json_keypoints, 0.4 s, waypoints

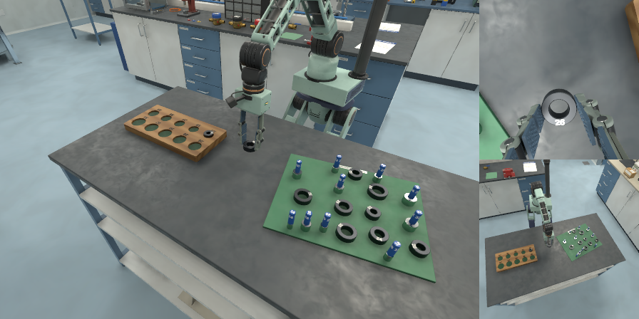R 616 57 91, 5 1 -100, 7 -100 0, 47. Base. Camera 1169 498 617, -57 -50 -65, -66 75 -1
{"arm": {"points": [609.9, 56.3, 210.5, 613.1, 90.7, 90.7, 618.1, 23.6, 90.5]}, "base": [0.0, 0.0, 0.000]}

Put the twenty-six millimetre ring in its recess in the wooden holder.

{"arm": {"points": [674.8, -77.2, 216.6, 683.3, -47.9, 97.1, 687.1, -104.7, 97.0]}}
